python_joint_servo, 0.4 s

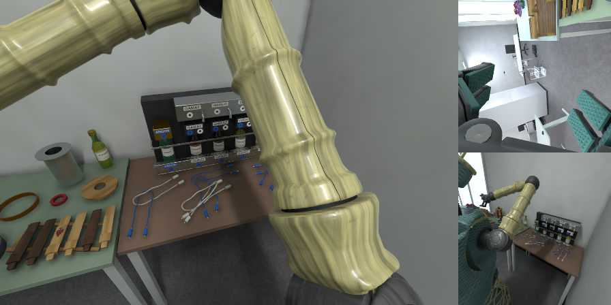R joints 134 17 65 114 40 10 25, 633 295 549, 34 86 -37, -50 -16 -85, 112. Torso joints 639. Base. Head -42 37. Camera 115 -58 762, 59 -54 -60, -67 -74 0
arm.servo_j([2.346, 0.305, 1.143, 1.986, 0.701, 0.183, 0.439])
arm.gripper.move(0.112)
torso.move(0.639)
base.move(0.000, 0.000, 0.000)
head.move(-0.734, 0.646)

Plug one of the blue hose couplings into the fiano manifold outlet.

arm.servo_j([2.433, 0.437, 0.828, 2.079, 0.515, -0.115, 0.697])
base.move(0.000, 0.000, 0.001)
head.move(-0.732, 0.646)
